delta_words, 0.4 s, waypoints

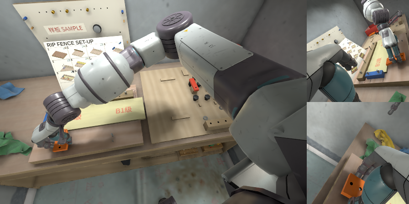R -411 580 203, -3 100 1, -99 -3 -17, 48, tips 22 23 153, 30 91 155, 6 92 154. L -711 414 187, 26 94 23, -71 35 -62, 119, tips 21 14 152, 30 -130 154, 6 -130 154. Base. Head -27 54. Camera 655, 0 81 59, 100 0 0

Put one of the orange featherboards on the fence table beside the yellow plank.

R right 1 down 11 close 15t501523495i500483496m500491498 Li500500500m500500500 B500500500 E500500
